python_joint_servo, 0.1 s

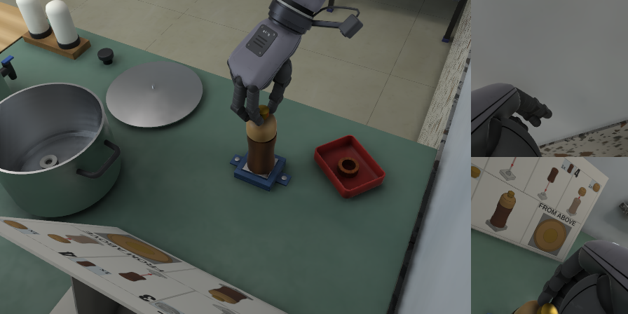R joints 9 -5 72 -32 -106 132, 371 -323 155, 0 1 -100, -67 -74 0, 17, tips 15 28 124, 22 59 126, 5 61 125, -12 43 56, -28 40 51. L joints 35 -17 46 157 46 -164, 637 -18 204, 0 0 -100, -100 0 0, 96, tips 15 12 123, 26 -105 124, 5 -106 125, -16 -106 122, -40 -102 103. Torso joints 693. Base. Camera 411 -810 644, -11 62 -78, 99 15 -2
right.servo_j([0.158, -0.089, 1.253, -0.555, -1.858, 2.300])
right.gripper.move(0.017)
right.move_thumb(0.015, 0.028, 0.124)
right.move_index(0.022, 0.059, 0.126)
right.move_middle(0.005, 0.061, 0.125)
right.move_ring(-0.012, 0.043, 0.056)
right.move_little(-0.028, 0.040, 0.051)
left.servo_j([0.604, -0.290, 0.804, 2.732, 0.803, -2.861])
left.gripper.move(0.096)
left.move_thumb(0.015, 0.012, 0.123)
left.move_index(0.026, -0.105, 0.124)
left.move_middle(0.005, -0.106, 0.125)
left.move_ring(-0.016, -0.106, 0.122)
left.move_little(-0.040, -0.102, 0.103)
torso.move(0.693)
base.move(0.000, 0.000, 0.000)

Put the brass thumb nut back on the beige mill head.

right.servo_j([0.029, -0.128, 1.377, -0.736, -1.630, 1.936])
right.gripper.move(0.021)
right.move_thumb(0.015, 0.025, 0.124)
right.move_index(0.022, 0.062, 0.126)
right.move_middle(0.005, 0.064, 0.125)
right.move_little(-0.027, 0.040, 0.051)
left.servo_j([0.602, -0.290, 0.806, 2.732, 0.804, -2.862])
